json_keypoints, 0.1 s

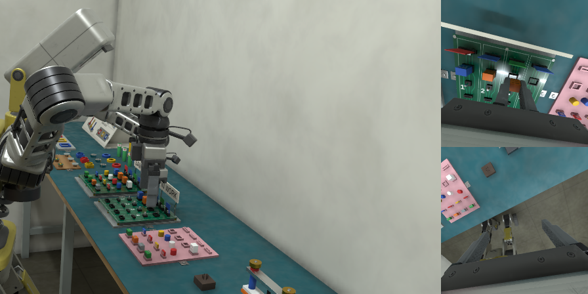R 321 -243 284, 0 0 -100, 0 -100 0, 110. L 431 321 60, 0 0 -100, 23 -97 0, 20. Base. Camera 133 -1406 695, 28 93 -24, 96 -26 12
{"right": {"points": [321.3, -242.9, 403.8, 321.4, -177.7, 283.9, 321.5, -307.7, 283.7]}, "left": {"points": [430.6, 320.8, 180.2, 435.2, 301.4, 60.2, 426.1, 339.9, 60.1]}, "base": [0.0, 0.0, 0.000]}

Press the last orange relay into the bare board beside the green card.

{"right": {"points": [321.5, -243.0, 403.5, 321.5, -177.9, 283.5, 321.5, -307.9, 283.4]}, "left": {"points": [429.6, 324.3, 173.2, 432.0, 314.9, 53.1, 427.3, 334.4, 53.2]}, "base": [-0.1, 0.0, 0.000]}
